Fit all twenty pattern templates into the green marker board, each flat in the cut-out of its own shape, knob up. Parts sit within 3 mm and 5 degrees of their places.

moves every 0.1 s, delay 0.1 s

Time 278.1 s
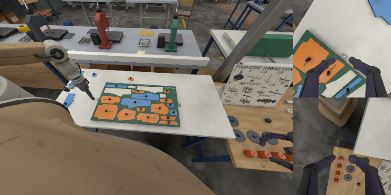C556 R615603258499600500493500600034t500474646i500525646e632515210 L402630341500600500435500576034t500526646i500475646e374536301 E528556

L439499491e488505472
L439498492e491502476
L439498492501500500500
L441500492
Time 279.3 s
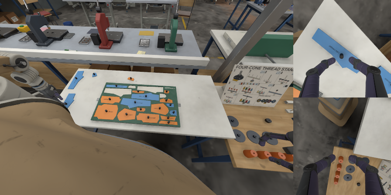C556 R615604258500600500493500600034t500474646i500525646e632516210 L358637337500600500435500576034t500526646i500475646e370537292 E528556

L502504498t500495500i500504500
L503511497
L502513498t500495500i500504500
L501511499t500495500i500504500
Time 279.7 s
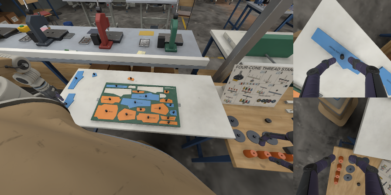C556 R615604258500600500493500600034t500474646i500525646e632516211 L359640336500600500435500576027t500521646i500478646e371538294 E528556

L500507498500500500500t500495500i500504500
L501503498t500495500i500504500
Lt500495500i500504500
Lt500495500i500504500
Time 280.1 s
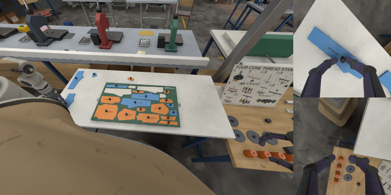C556 R615604258500600500493500600034t500474646i500525646e632516210 L359643336500600500435500576017t500516646i500482646e372538296 E528556

Lt500495500i500504500
Lt500495500i500504500
Lt500499500i500501500
Lt500496498i500507498
L500499498t500492496i500513495
Lt500489495i500516493
L500498499
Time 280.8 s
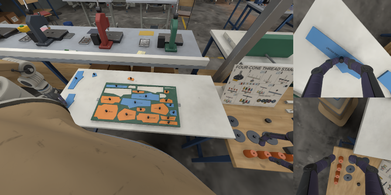C556 R615604258500600500493500600034t500474646i500525646e632516211 L359644336500600500435500576008t500511646i500486646e372538295 E528556

L500492499t500489495i500516493
L500486499
L500478499
L500473499
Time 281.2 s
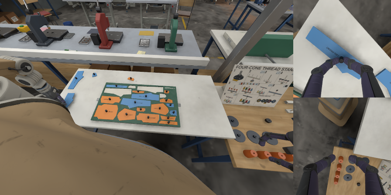C556 R615604258500600500493500600034t500474646i500525646e632516210 L359639336500600500435500576007t500510646i500486646e371537293 E528556

L500473499
L500476499
L501481499
L501486499
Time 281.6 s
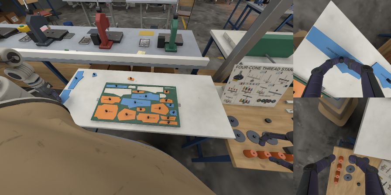C556 R615604258500600500493500600034t500474646i500525646e632516211 L359629336500600500435500576007t500510646i500486646e369536289 E528556

hold
hold
hold
B500503495
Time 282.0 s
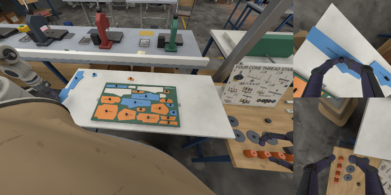C556 R615604258500600500493500600034t500474646i500525646e632516211 L359628336500600500435500576007t500510646i500486646e369535289 E528556

B501514483
B503528466
B505542450
B506551439
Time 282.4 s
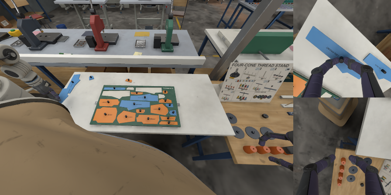C556 R614604258499600500493500600034t500474646i500525646e630516212 L358627337500600501435499576007t500510646i500486646e368535290 E528556

B507554436
B507554435
B506547443
L502496498 B504536456
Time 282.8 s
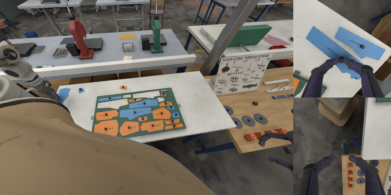C556 R616603258500600500493500600034t500474646i500525646e633516210 L359629336500600500435500576007t500510646i500486646e370535289 E528556

B503524471
L502496497500500500500
L501497497
hold
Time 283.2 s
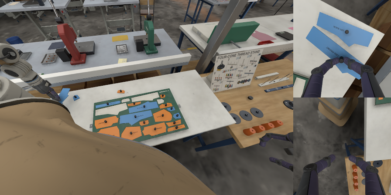C556 R616604257499600500493500600034t500474646i500525646e632516209 L359627336500600500436500576007t500510646i500486646e370535288 E528556

hold
hold
hold
hold
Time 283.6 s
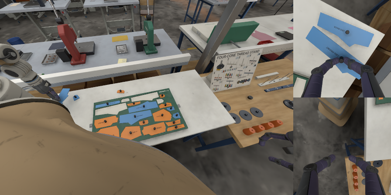C556 R615603258500600500493500600034t500474646i500525646e632516211 L359628336500600500436500576007t500510646i500486646e369535289 E528556

hold
L514498500500503500500
R500499499 L528499502500507500500
L542499503500511500500
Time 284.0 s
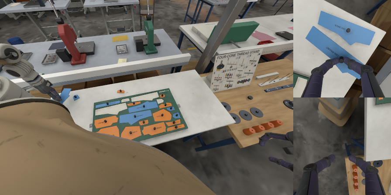C556 R615604258500600500493500600034t500474646i500525646e632516211 L364628337500600500439500579007t500510646i500486646e369535289 E528556

L552499504500514500500
L561499504500516499500
L569499505500518499500
L571499506500519499500
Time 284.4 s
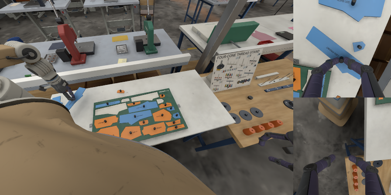C556 R615604258500600500493500600034t500474646i500525646e632516211 L389628339500600500459500591007t500510646i500486646e371535295 E528556

L571499506500519499500
L570500506500519499500
L571500506500519499500
L569499505499518500500e539502547
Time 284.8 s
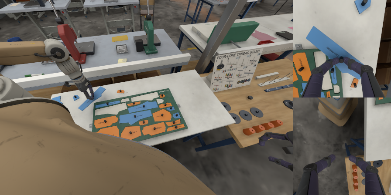C556 R615604258500600500493500600034t500474646i500525646e632515211 L419629342500600500486500599007t500510646i500486646e381537312 E528556

L570499505499518500500e547500547
L571499506500519499500e553500544
L570499506500519499500
L571499506500519499500
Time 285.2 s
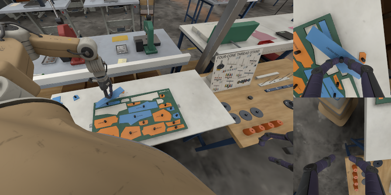C556 R615604258500600500493500600034t500474646i500525646e631515210 L448629345500600499513501599007t500510646i500486646e403537330 E528556

L570499506500518499500
L569500505500518499500
L570499505500519499500
L569500506501519500500e572495506
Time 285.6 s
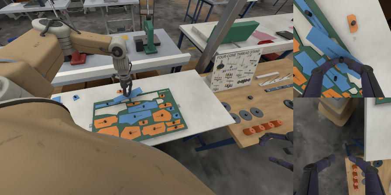C556 R615604257500600500493500600034t500474646i500525646e631515210 L478630347500600498539502592007t500510646i500486646e430539338 E528556

L564501505501517500500e570491499
L545509504501512499500
L526518502501507499500
L508520501
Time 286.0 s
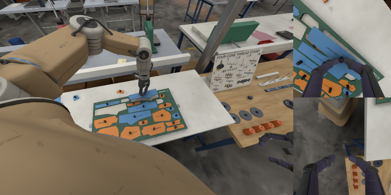C556 R614604257499600500493500600034t500474646i500525646e630516210 L498634349499600499556502583007t500510646i500486646e452539337 E528556

L501516500
L498508500
hold
hold
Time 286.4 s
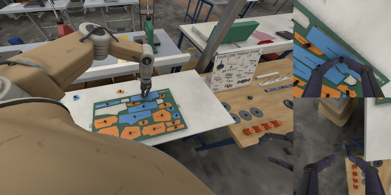C556 R614604257499600500493500600034t500474646i500525646e631516210 L499639349500600499556501583007t500510646i500486646e454542337 E528556

L498499499
hold
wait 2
L496499499
hold
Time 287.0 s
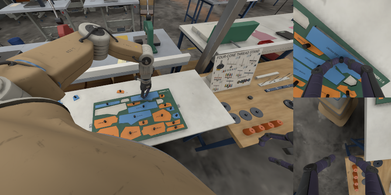C556 R614604257499600500493500600034t500474646i500525646e631516210 L498639349500600499556501583007t500510646i500486646e453542337 E528556

hold
hold
L499499501
L500500502
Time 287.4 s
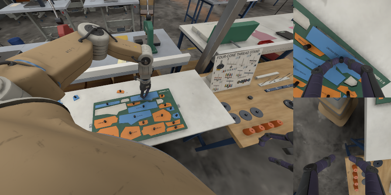C556 R614604257499600500493500600034t500474646i500525646e631516210 L498639349500600499556501583007t500510646i500486646e453542337 E528556

L499501501
L499502499
L499503499
L499503499
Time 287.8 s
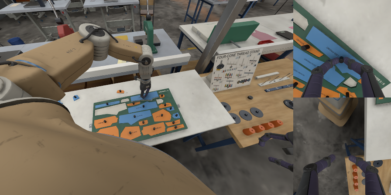C556 R614604257499600500493500600034t500474646i500525646e631516210 L498641350500600499556501583007t500510646i500486646e454543336 E528556

L498502499
L498502499
hold
hold
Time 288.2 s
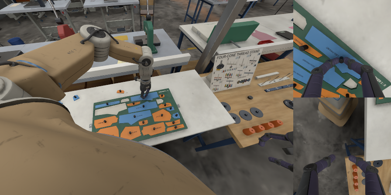C556 R614604257499600500493500600034t500474646i500525646e631516210 L498642350500600499556501583007t500510646i500486646e454544337 E528556

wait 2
Lt500495498i500508497
L498498499t500499500i500501500
L498497499t500502500i500498500
L499495499t500504500i500496500
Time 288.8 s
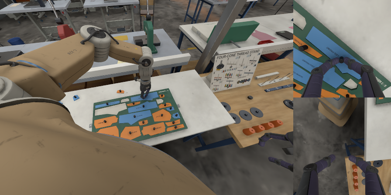C556 R614604257499600500493500600034t500474646i500525646e631516210 L498642350500600499556501583009t500512646i500486646e454544336 E528556

L499487499t500512500i500489500
L497480500t500514500i500488500
L489475502t500510500i500493500
L478474505t500504500
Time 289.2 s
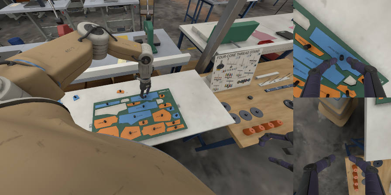C556 R614604257499600500493500600034t500474646i500525646e631516210 L497636350500600500556500583032t500524646i500476646e451539338 E528556

L460482511
L446493515
L437499516
L437499516
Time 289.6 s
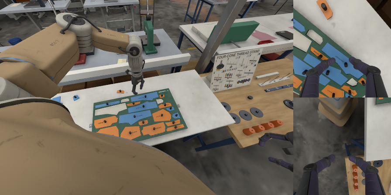C556 R614604257499600500493500600034t500474646i500525646e631516210 L480630355500600500556500583035t500526646i500475646e432536339 E528556

L437499517
L443500515e464495492
L453506512
L469511508
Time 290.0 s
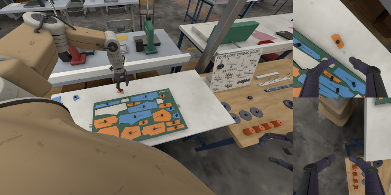C556 R615604257499600500493500600034t500474646i500525646e631516210 L456631362500600499556501583035t500526646i500475646e416534335 E528556

L483514503
L494512500
L499507499
L500502499501500500500
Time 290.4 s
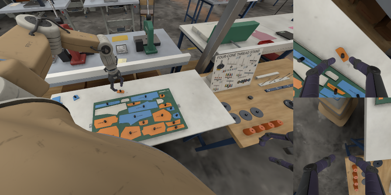C556 R615603258499600500493500600034t500474646i500525646e631515210 L449637364500600499556501583035t500526646i500475646e415537335 E528556

hold
hold
hold
hold
L501498499
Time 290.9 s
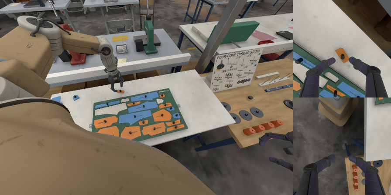C556 R615603257499600500493500600034t500474646i500525646e631515210 L449637364500600500556500583035t500526646i500475646e414537335 E528556

L502498499
hold
hold
hold
L501505498t500494500i500504500
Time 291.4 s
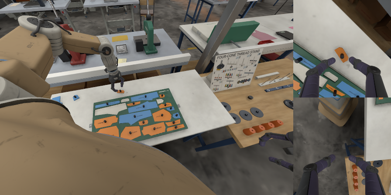C556 R615604257499600500493500600034t500474646i500525646e631515210 L450637364500600500556500583035t500526646i500475646e415537335 E528556

L501511498
L501513498t500494500i500504500
L500512499t500494500i500504500
L500508499t500495500i500504500
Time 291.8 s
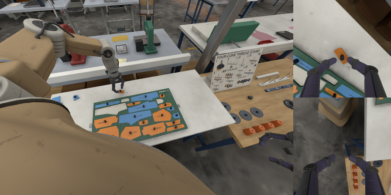C556 R615604257499600500493500600034t500474646i500525646e631515210 L450641364500600499556501583024t500520646i500479646e417540335 E528556

L500504499t500494500i500504500
Lt500494500i500504500
Lt500495500i500504500
Lt500495500i500504500
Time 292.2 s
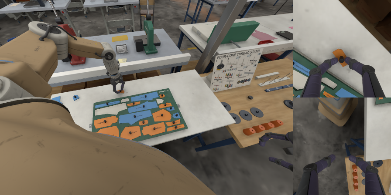C556 R615604257499600500493500600034t500474646i500525646e631515210 L450643364500600500556500583013t500512646i500483646e417541335 E528556

Lt500495500i500505500
Lt500497499i500504499
Lt500494497i500511496
Lt500490494i500517492
hold
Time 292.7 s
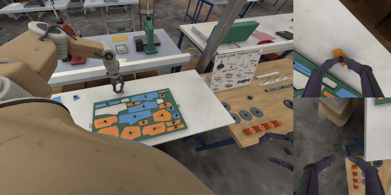C556 R615604258499600500493500600034t500474646i500525646e631515210 L450643364500600500556500583008t500510646i500485646e417541335 E528556

Lt500491496i500514494
Lt500494498i500509497
L499494499t500495499i500507498
L499487499501501499500
